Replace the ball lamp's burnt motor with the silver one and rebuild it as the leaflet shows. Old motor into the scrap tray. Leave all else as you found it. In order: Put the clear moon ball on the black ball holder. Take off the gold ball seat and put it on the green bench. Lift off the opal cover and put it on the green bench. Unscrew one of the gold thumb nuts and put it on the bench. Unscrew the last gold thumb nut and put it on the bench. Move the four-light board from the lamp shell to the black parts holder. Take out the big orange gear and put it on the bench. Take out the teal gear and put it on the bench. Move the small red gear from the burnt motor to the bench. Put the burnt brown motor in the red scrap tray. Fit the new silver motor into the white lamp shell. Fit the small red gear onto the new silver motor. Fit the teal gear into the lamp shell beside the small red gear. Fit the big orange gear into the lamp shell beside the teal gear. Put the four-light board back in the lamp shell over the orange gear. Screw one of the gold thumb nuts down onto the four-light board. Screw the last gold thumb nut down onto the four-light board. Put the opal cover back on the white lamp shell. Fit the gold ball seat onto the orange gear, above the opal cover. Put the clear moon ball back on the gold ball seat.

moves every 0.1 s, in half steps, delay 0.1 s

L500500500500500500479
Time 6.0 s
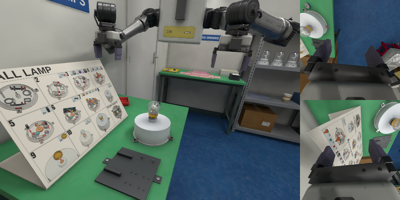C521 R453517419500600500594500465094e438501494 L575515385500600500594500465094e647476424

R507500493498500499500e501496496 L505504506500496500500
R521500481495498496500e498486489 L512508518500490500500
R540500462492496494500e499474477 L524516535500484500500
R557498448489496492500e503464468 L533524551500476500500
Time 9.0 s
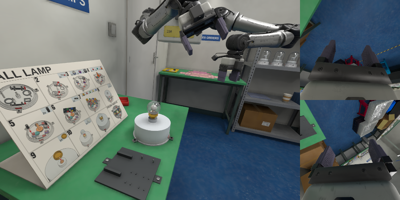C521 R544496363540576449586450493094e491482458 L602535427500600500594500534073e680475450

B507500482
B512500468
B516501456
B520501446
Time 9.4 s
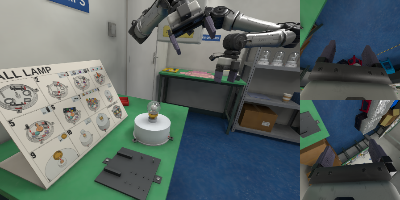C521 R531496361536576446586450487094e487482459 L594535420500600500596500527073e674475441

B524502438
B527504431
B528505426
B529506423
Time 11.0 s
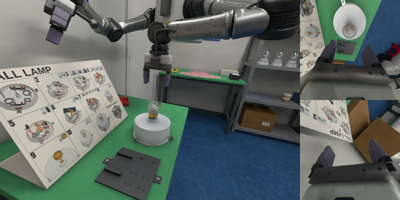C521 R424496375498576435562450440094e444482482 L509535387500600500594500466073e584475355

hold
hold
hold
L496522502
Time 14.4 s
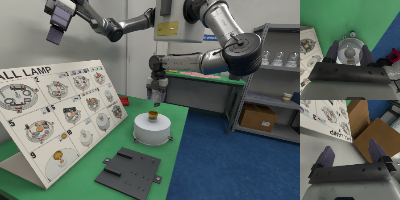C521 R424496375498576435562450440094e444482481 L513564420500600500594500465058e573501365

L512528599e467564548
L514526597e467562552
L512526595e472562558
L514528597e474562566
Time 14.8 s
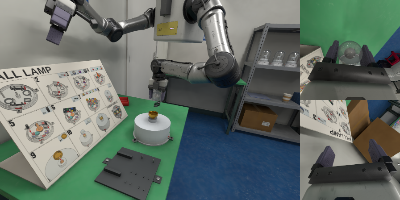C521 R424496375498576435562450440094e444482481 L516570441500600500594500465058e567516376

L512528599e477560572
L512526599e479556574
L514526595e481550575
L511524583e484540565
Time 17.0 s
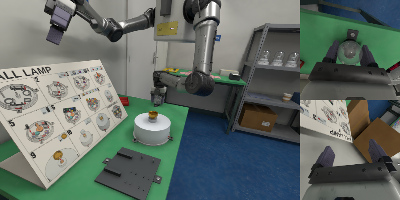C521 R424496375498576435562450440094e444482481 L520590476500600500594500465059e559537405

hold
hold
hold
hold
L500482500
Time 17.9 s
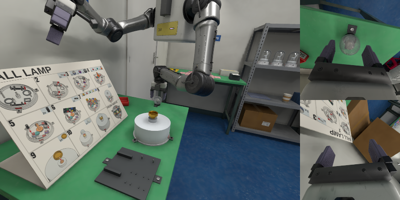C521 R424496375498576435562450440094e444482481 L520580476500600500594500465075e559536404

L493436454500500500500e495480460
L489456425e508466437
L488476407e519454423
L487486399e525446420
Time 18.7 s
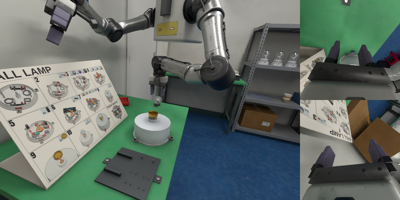C521 R424496375498576435562450440094e444482481 L516566443500600500594500465052e565519379

L485486399e533432446
L487486399e533434452
L487486399
L485484399
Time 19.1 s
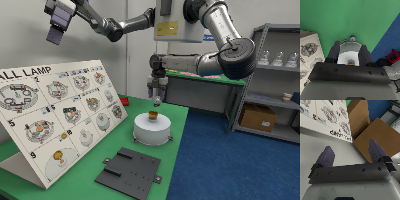C521 R424496375498576435562450440094e444482481 L513563421500600500594500465052e572505367

L485484399
L487486399
L488490403
L489514417
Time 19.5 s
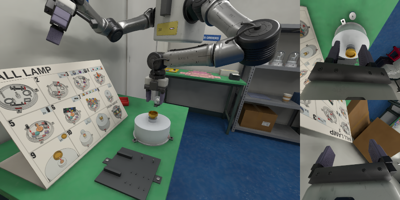C521 R424496375498576435562450440094e444482482 L510559399500600500594500465052e578492361

L490540435
L496552464
L499546490
L500532502
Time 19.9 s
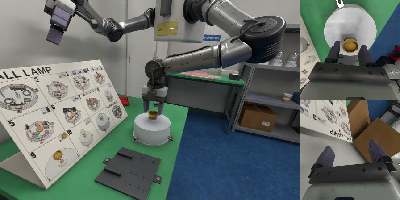C521 R424496375498576435562450440094e444482481 L509567387500600500594500465052e580490360

L500518502500500500460
L500508500500500500460
L500504500500500500460
hold
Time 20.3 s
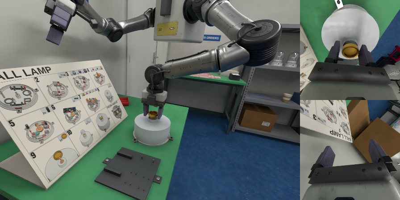C521 R424496375498576435562450440094e444482481 L508571387500600500594500465052e579493361

L500500500
L500498500500500500460
L500498500500500500490
L500500500500500500490
L500500498500500500490
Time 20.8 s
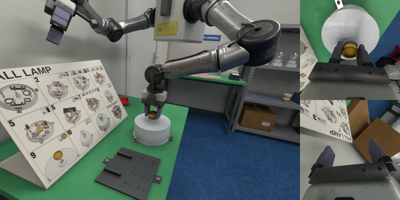C521 R424496375498576435562450440094e444482481 L509571387500600500594500465041e579493361

hold
L500500500
hold
L500498500
L500494500
L500486500
L500478500
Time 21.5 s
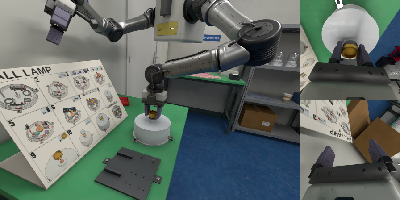C521 R424496375498576435562450440094e444482481 L509570387500600500594500465041e579493361

L500472500
L500458500e503476490
L502452504e505472488
L520452523
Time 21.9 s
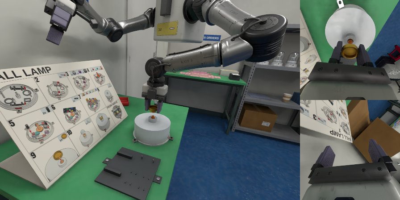C521 R424496375498576435562450440094e444482481 L508563388500600500594500465041e580489360

L537466548500500500500
L548510561
L548552565
L548572567
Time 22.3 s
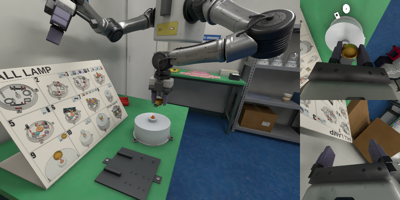C521 R424496375498576435562450440094e444482481 L516561397500600500594500466041e584487359

L548574565
L550574563
L548572561
L539572550
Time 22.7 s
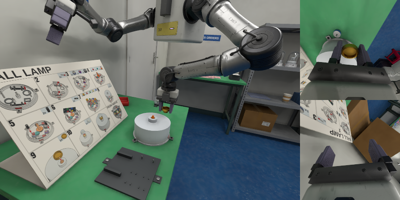C521 R424496375498576435562450440094e444482481 L527576411500600500594500465041e586496365

L526568534e498538524
L513558517e493528516
L502542506e493520512
L500528500e497512508
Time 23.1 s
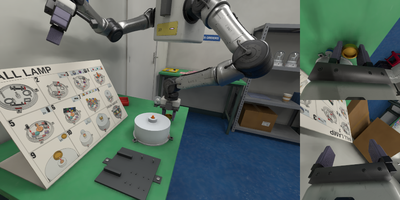C521 R424496375498576435562450440094e444482481 L532589418500600500594500465041e586505370

L500516498500500500511e496506504
hold
hold
hold
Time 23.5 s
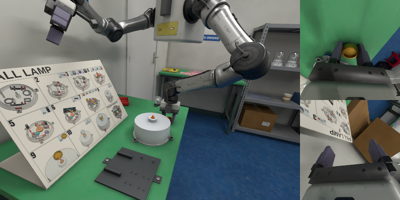C521 R424496375498576435562450440094e444482481 L532593418500600500594500465041e586506371

hold
hold
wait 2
L500486500
L500470500
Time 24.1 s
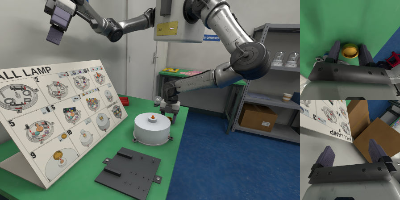C521 R424496375498576435562450440094e444482481 L532593417500600500594500465052e586506371

L500452500
L498442498
L487436485
L476436467
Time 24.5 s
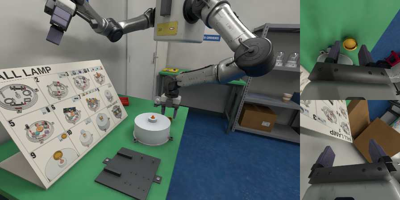C521 R424496375498576435562450440094e444482481 L532583417500600500594500466052e587502369

L461448450
L454464441
L450470437
L452472437e481472481
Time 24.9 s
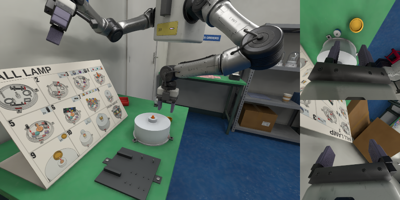C521 R424496375498576435562450440094e444482481 L524572408500600500594500465052e586495364

L452472435
L452476435
L454502443
L461530452
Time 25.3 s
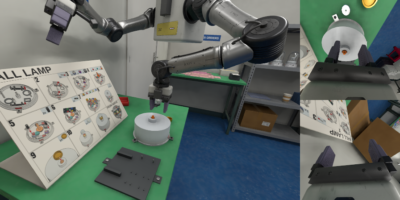C521 R424496375498576435562450440094e444482481 L514566394500600500594500465052e582490361

L478542473
L493538490
L502526500
L500514500500500500460
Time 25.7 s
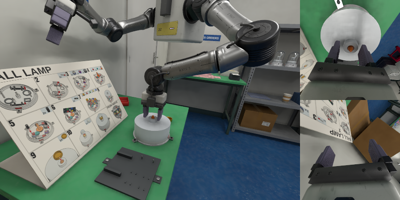C521 R424496375498576435562450440094e444482481 L508574387500600500594500465052e578493361

L500506500500500500460
L500502500500500500460
hold
L500500500500500500460
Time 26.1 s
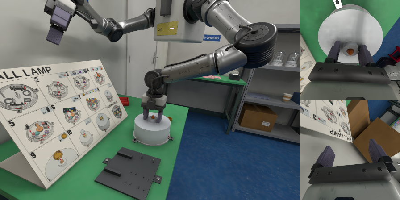C521 R424496375498576435562450440094e444482481 L509576387500600500594500465049e578494362

L498500500500500502460
hold
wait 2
L498492500
L498482500
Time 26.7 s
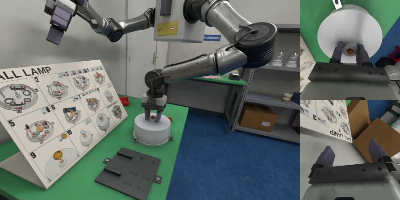C521 R424496375498576435562450440094e444482481 L509576387500600500594500466039e578494362

L498468500
L500460500
L500444500
L500430500
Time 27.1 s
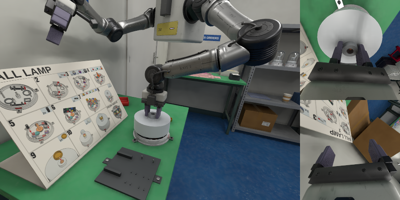C521 R424496375498576435562450440094e444482481 L508570388499600500594501465039e579492361

L500418500
L500414504e503460486
L496428528
L489452555
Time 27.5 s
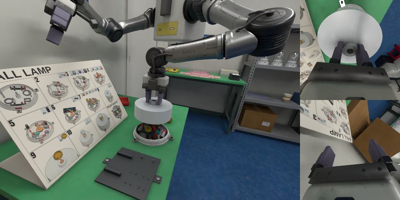C521 R424496375498576435562450440094e444482481 L508553388499600500594501466039e581484358

L483494579
L482532589
L482550591
L482550591
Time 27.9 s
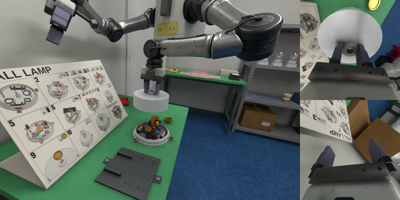C521 R424496375498576435562450440094e444482481 L506549400500600500594500466039e574491360

L480548591
L480550591e443568544
L482550591e443562548
L484550587
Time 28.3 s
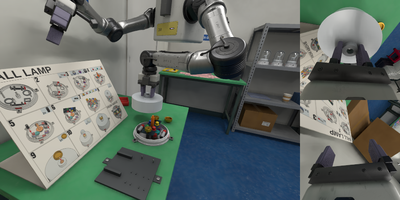C521 R424496375498576435562450440094e444482481 L501561422500600500594500466039e562507368

L487556571
L491560551
L496552524
L498542506
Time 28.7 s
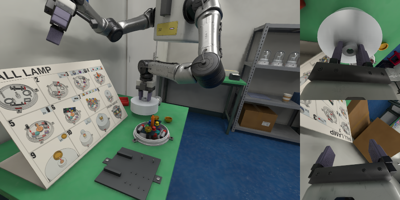C521 R424496375498576435562450440094e444482481 L498573438500600500594500466039e554518379

L500528498
L500516498500500500513
L500504500
hold
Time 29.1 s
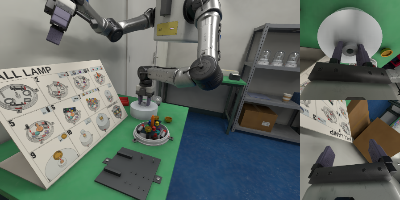C521 R424496375498576435562450440094e444482481 L498580439500600500594500465039e555520381

hold
hold
hold
hold
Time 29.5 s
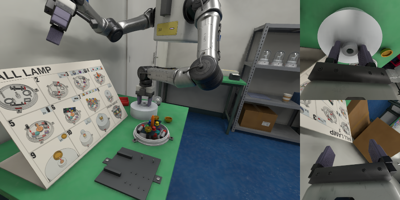C521 R424496375498576435562450440094e444482481 L498580439500600500594500465052e555520381

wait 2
L500480500
L502462496500500500481
L509448477500502500500e504472472
L517448455500504500500
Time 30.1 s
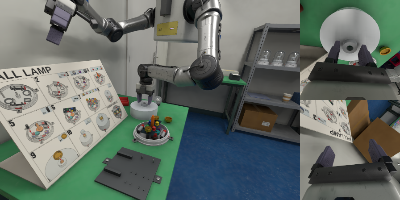C521 R424496375498576435562450440094e444482481 L498576439500600500594500466052e555519380

L526468434500506500500
L531496424500506498500
L531510422500506498500
L531512420500506500500
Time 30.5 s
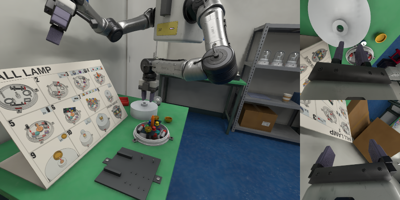C521 R424496375498576435562450440094e444482481 L503569426500600500593500462033e562510371

L531510420500506500500e550448467
L531510422500506500500e546448471
L526508432e539458479
L523508446498504500500
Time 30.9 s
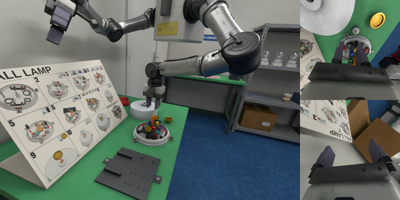C521 R424496375498576435562450440094e444482481 L509571411500600500591500458033e573500364

L514506465
L507504482
L503502492
L502500496
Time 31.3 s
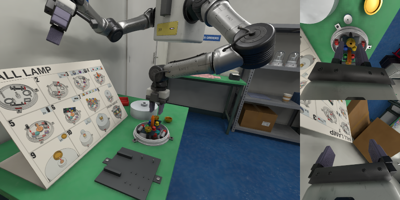C521 R424496375498576435562450440094e444482481 L513573401500600500590500456033e578495362

hold
hold
hold
L500520500502500500500
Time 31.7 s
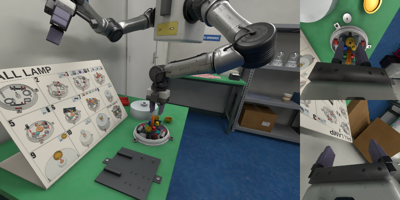C521 R424496375498576435562450440094e444482481 L513573400500600499590500456033e578495362

L500536500
L500532502
L500518502500500500467
L500508500
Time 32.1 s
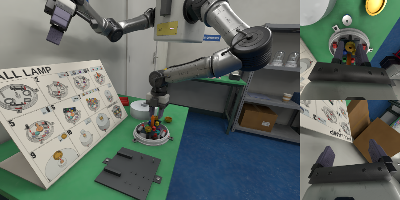C521 R424496375498576435562450440094e444482481 L513578400500600500590500456033e578497363

L500504500
hold
hold
hold
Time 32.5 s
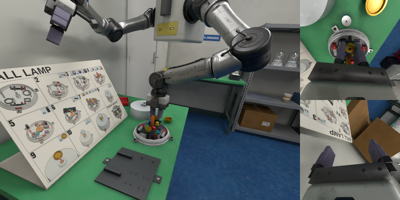C521 R424496375498576435562450440094e444482481 L514579400500600500590500456025e577498364

hold
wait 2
L498500500500462500500
L498500500500422500500
L500500500500406500500e513512509
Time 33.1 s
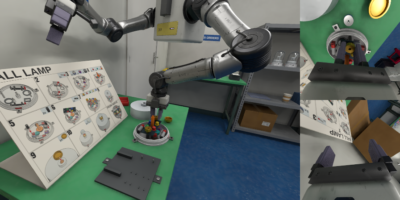C521 R424496375498576435562450440094e444482481 L514579400500600500596500474024e578498364

L500500500500404500500
L500502500500406500500
L500502500500410500500
L500502500500434500500
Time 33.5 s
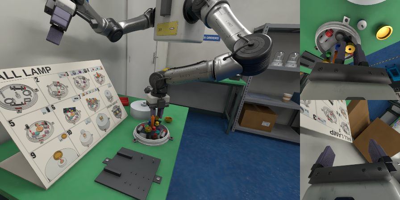C521 R424496375498576435562450440094e444482481 L514579400500600500591500542024e581501366

L500502500500460500510
L500502500500482500504
hold
hold
